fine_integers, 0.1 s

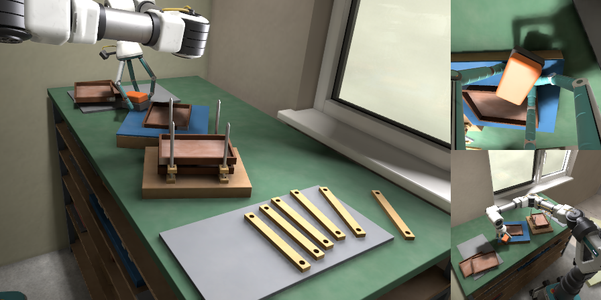R 470 -426 857, -19 -22 -96, 74 -68 1, 35, tips 0 -42 198, 6 14 194, -3 14 194. Base. Camera -731 -481 1290, 88 -17 -44, -15 -98 8
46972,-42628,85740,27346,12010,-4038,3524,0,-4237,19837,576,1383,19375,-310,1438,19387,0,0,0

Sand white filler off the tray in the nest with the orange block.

49048,-42195,85930,27359,11989,-4079,2081,0,-571,18930,-492,-604,18639,-167,-1027,18794,0,0,0
